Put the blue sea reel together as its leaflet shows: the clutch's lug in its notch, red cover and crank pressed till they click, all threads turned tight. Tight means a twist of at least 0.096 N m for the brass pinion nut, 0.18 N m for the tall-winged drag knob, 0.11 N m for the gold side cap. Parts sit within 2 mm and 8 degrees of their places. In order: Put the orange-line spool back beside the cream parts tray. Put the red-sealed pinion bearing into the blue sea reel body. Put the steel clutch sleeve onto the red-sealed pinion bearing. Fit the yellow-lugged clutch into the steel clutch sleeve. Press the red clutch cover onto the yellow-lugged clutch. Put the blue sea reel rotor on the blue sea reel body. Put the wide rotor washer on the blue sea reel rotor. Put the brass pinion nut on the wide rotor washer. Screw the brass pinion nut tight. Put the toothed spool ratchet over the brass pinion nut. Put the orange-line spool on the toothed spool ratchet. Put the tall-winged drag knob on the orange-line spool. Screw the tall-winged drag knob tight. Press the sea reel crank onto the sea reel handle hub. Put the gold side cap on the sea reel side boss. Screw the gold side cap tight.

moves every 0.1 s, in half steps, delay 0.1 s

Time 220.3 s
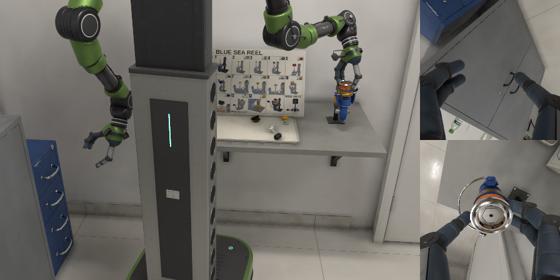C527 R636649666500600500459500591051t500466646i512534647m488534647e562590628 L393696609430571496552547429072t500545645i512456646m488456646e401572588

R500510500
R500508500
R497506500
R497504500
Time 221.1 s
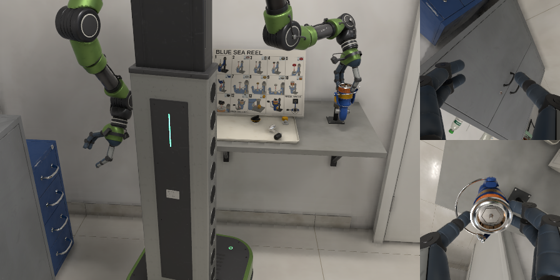C527 R636651666500600500459500591053t500465646i512534647m488534647e562590629 L393696609430571496552547429072t500545645i512456646m488456646e401572588

Rt500506499i500495499m500495499
Rt500502500i500498500m500498500
Rt500499500i500501500m500501500
Rt500498500i500502500m500502500
Rt500497500i500504500m500504500
Rt500496500i500505500m500505500
Rt500495500m500505500
Ri500503500
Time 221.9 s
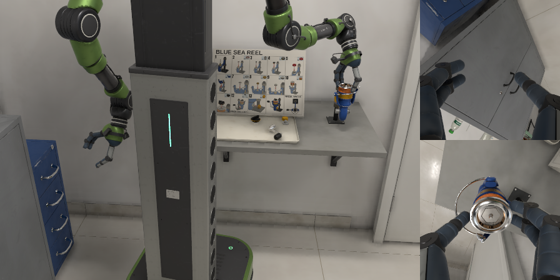C527 R636651666500600500459500591061t500460646i512539647m488539647e562590629 L393696609430571496552547429072t500545645i512456646m488456646e401572588

hold
hold
hold
hold
hold
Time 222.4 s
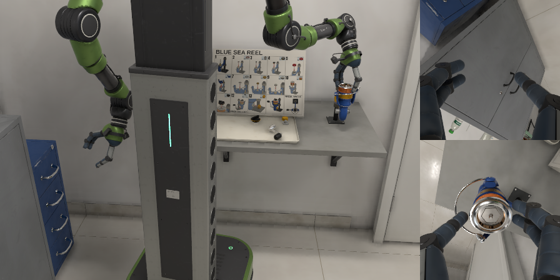C527 R636651666500600500459500591064t500458646i512540647m488540647e562590629 L393696609430571496552547429072t500545645i512456646m488456646e401572588

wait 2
R500494500
R500488500
R500480500
R497476500
R497474500
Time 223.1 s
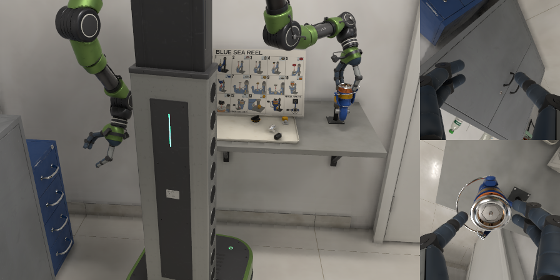C527 R637649666500600500459500591065t500458646i512540647m488540647e562590628 L393696609430571496552547429072t500545645i512456646m488456646e401572588

R499478499
R500484500
hold
hold
